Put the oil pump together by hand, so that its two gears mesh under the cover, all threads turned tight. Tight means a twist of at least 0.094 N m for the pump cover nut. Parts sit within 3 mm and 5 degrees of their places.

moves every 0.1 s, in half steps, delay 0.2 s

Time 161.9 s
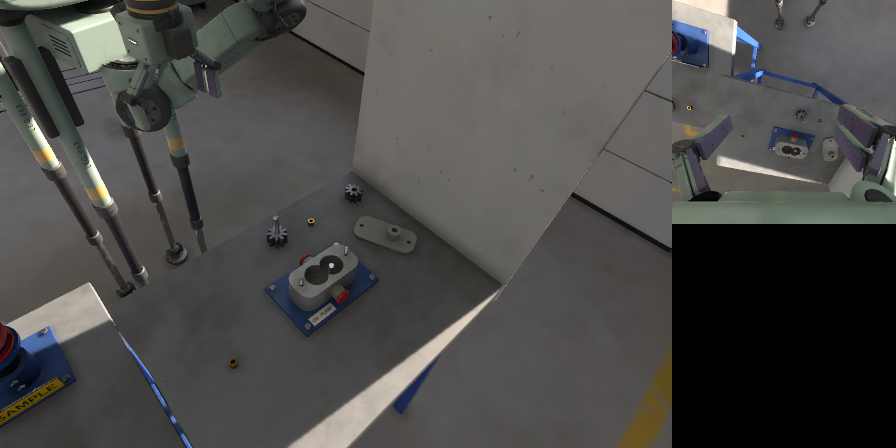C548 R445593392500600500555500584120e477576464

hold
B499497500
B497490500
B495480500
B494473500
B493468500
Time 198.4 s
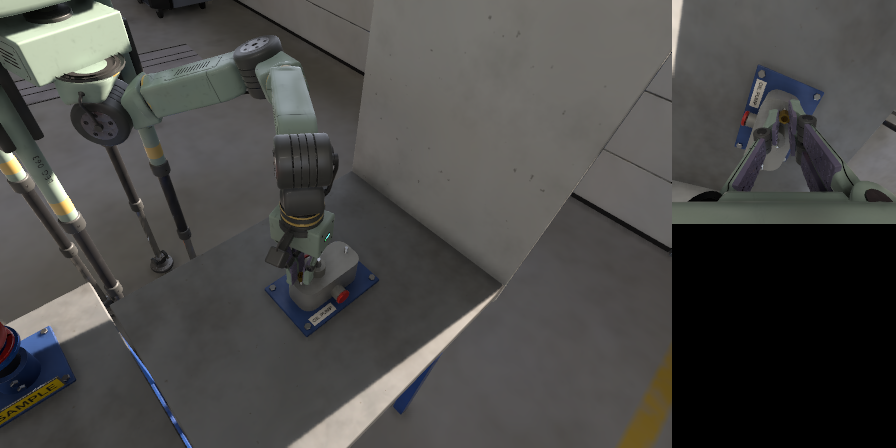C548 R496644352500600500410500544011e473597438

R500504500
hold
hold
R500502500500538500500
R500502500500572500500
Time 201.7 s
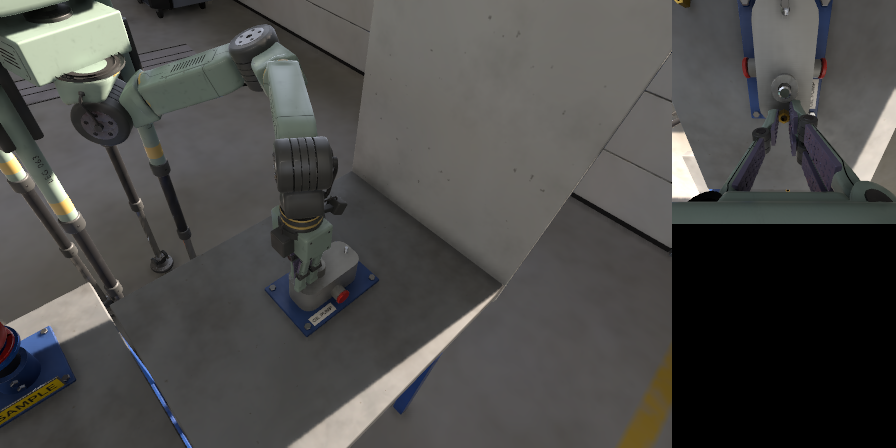C548 R496646352500600500567500426012e471592439

hold
R500500500500508500500
R500500500500550500500e506518501
R500500500500594500500
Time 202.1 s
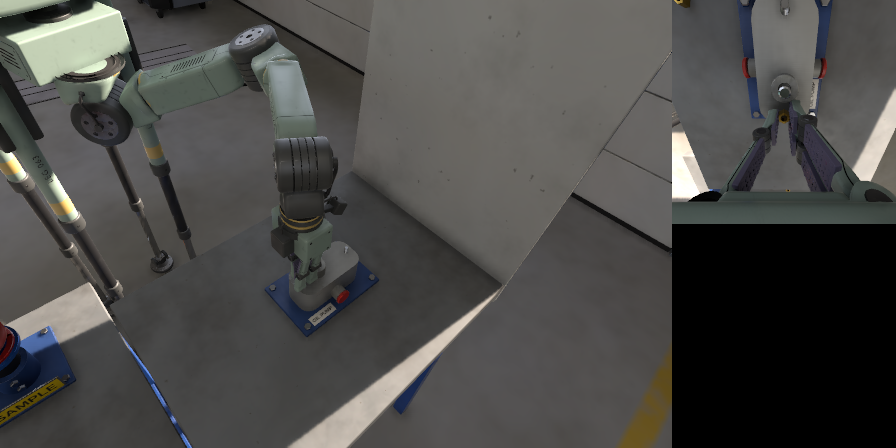C548 R496646352500600500567500425012e471592439

R500500500500612500500
R500500500498614500500
R502500500498618500500
R502500500500616500500
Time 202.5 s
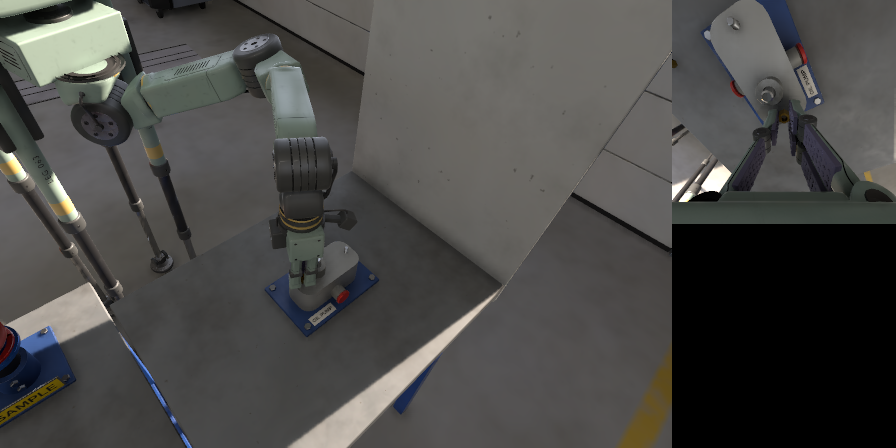C548 R496646352500600500503500400012e473598439

R502500500500614500500
R502500500500616500500
R502500500500618500500
R502500498500618500500
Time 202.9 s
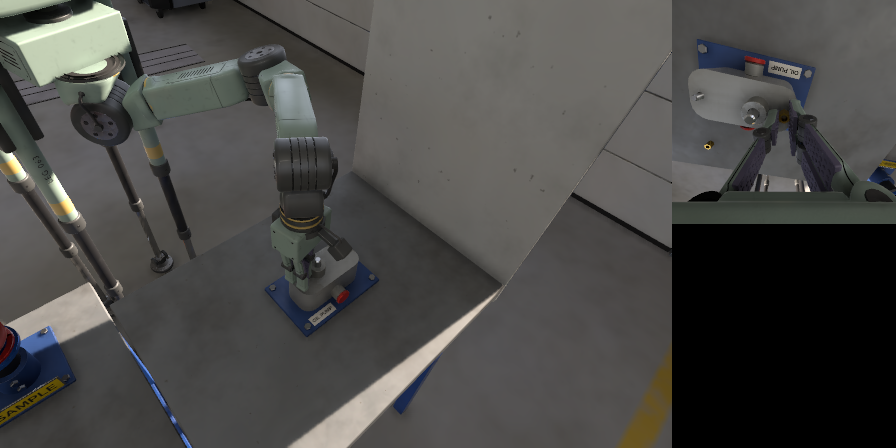C548 R496646352500600500425500434012e475602438

R500500498500616500500
R500500498498616500500e498492502
R500500498500618500500
R500500498500612500500
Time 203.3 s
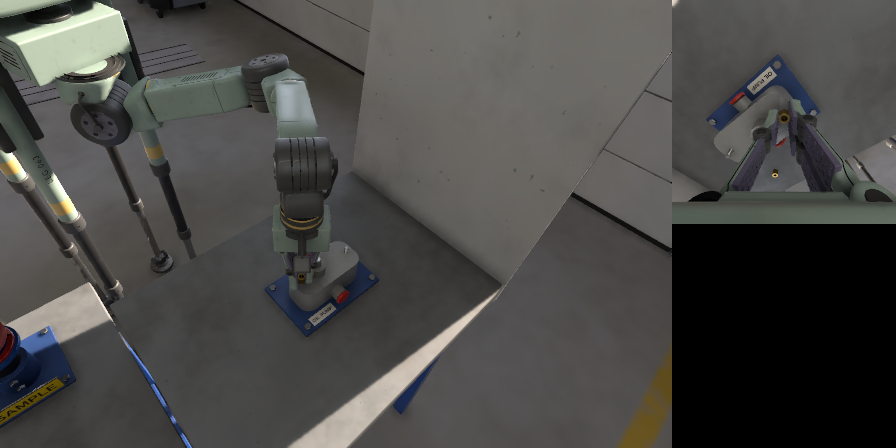C548 R496646352500600500401500516012e475603438

R500500498500572502500
R500500498500530500510
R500500498500508500505
R500500500
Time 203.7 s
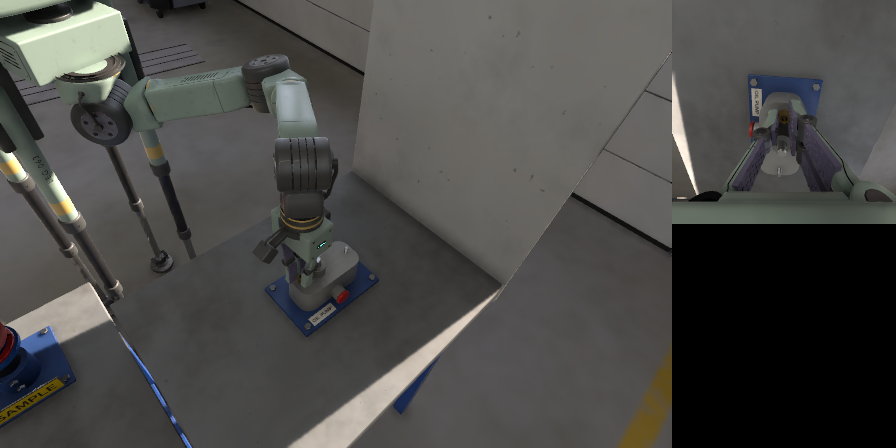C548 R496646352500600500432500573012e475605438

hold
hold
hold
hold
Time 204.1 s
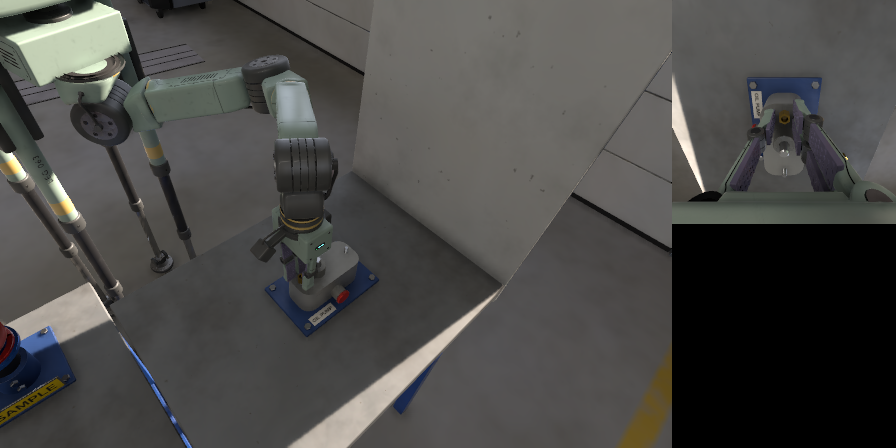C548 R496646352500600500433500574022e475605438

hold
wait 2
R500486500500450500500
R500472500500400500500
R500476500500384500500
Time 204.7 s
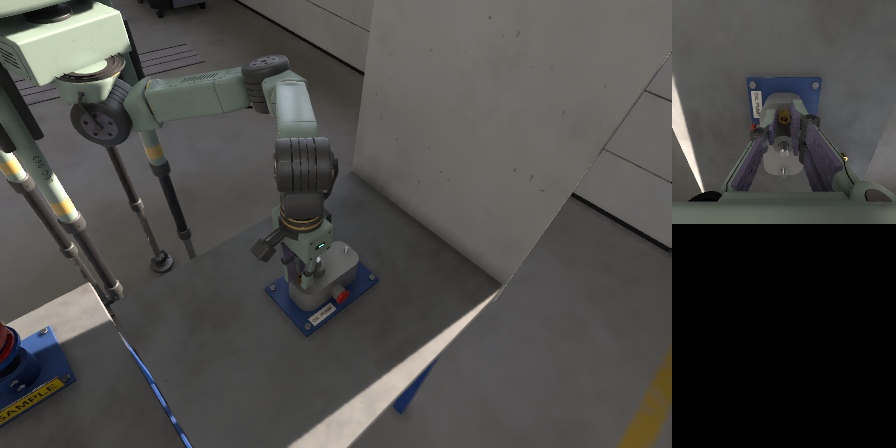C548 R496645352500600500429500570017e475603438

R500490500500386500500
R500498500500382500500
R500500500500382500500
R498500500500382500500
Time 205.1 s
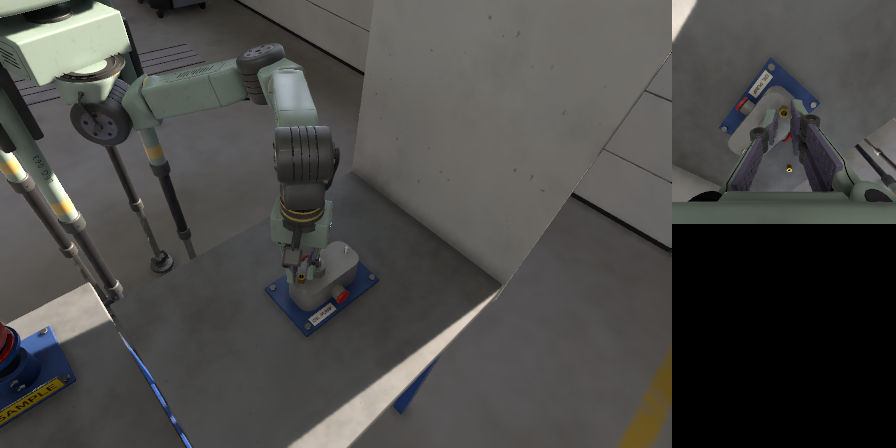C548 R496641352500600500400500491017e473598438

R500500500500384500500
R500500500500382500500
R500500502500382500500
R500500500500382500500e498496500
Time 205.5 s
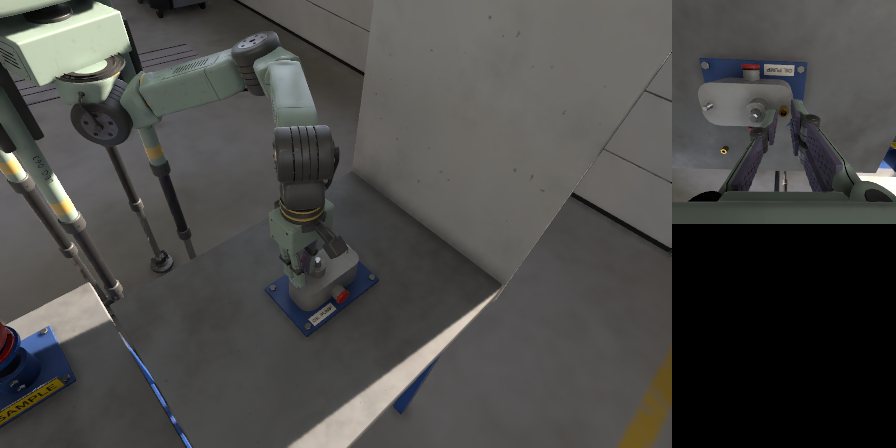C548 R496641352500600500445500417017e472593438

R500500500500382500500e502504500
R500500500500382500500e500496498
R500502500502390500500e502504500
R498516500500430500500
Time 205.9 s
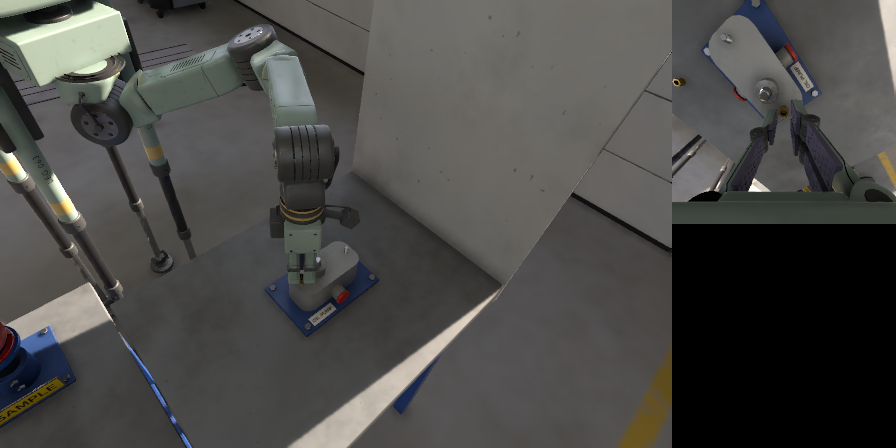C548 R496642352500600500530500405017e471591438

R500528500500474500483
R502520502
R500506500
hold
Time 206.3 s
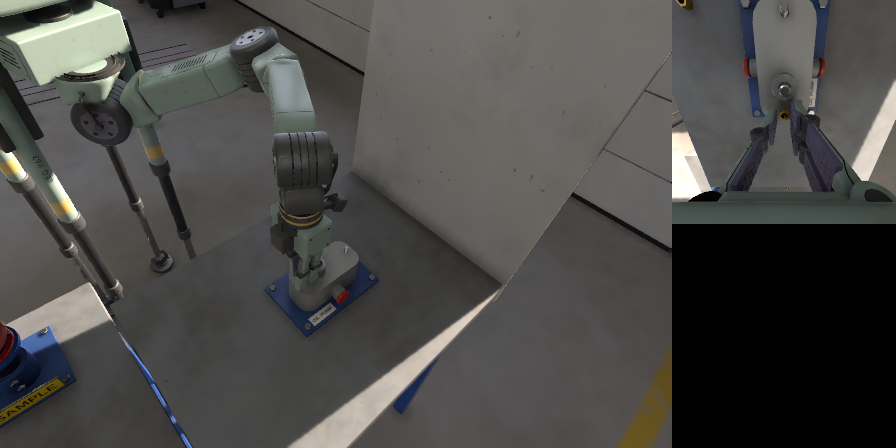C548 R496645352500600500567500426016e472593439

hold
hold
hold
hold
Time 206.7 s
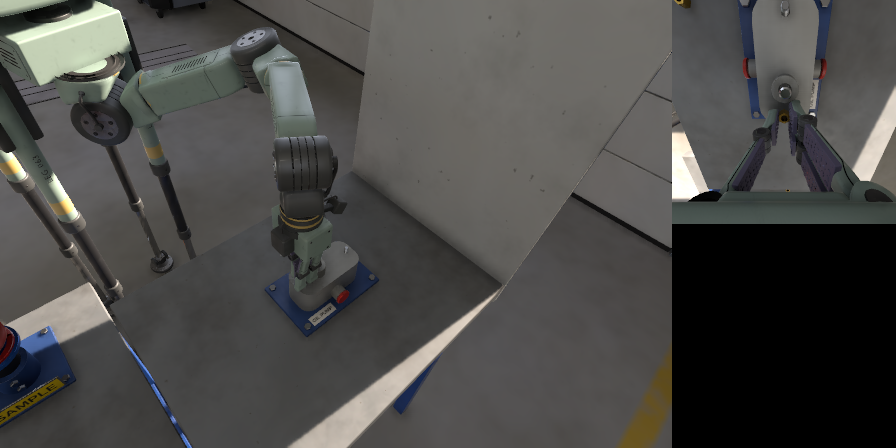C548 R496645352500600500567500426011e472593439

R500500498500508500500
R500500500500550500500
R500500500500594500500
R500500500500614500500
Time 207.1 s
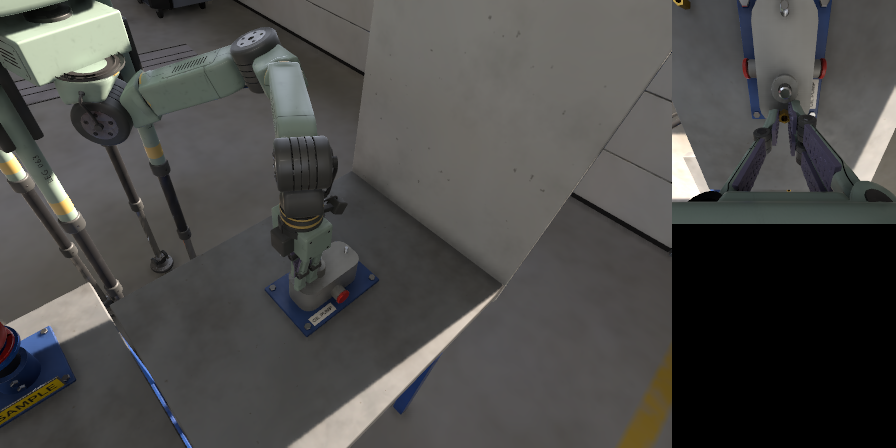C548 R496645352500600500562500421011e472594439

R500500500500616500500
R500500500500616500500e510530498
R500500500500618502500
R500500500500618502500
